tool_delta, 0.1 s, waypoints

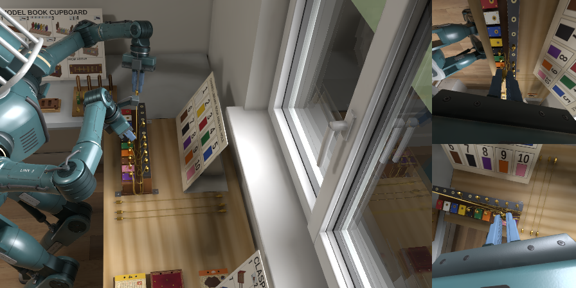R -185 1101 1157, 38 89 26, 55 1 -83, 10. L -189 1100 1398, -5 92 -40, 99 -1 -14, 10. Base. Camera 1349, 6 69 72, 100 -8 0

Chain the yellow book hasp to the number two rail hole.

R500501500500500500490 L500500500500500500490 B496523500
